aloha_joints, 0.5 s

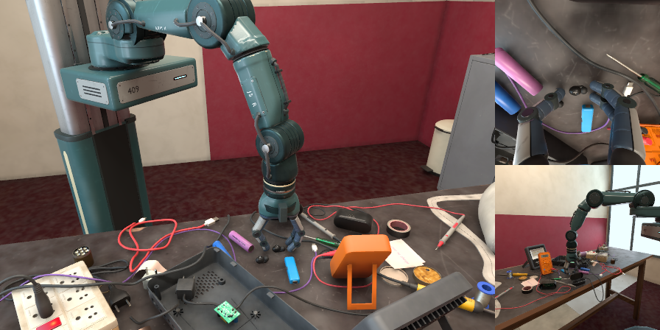R joints 15 -12 79 77 1 24 -45, 558 -57 17, 0 0 -100, 75 66 0, 34, tips 0 -24 122, 10 23 123, -10 23 123. Torso joints 769. Camera 834 -552 477, -52 73 -44, 82 57 -2
[0.264, -0.203, 1.376, 1.345, 0.011, 0.417, -0.786, 0.32, 0.000, -0.024, 0.122, 0.010, 0.023, 0.123, -0.010, 0.023, 0.123, 0.769]

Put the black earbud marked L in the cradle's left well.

[0.263, -0.202, 1.383, 1.340, 0.011, 0.414, -0.787, 0.14, 0.000, -0.017, 0.122, 0.010, 0.015, 0.123, -0.010, 0.015, 0.123, 0.769]
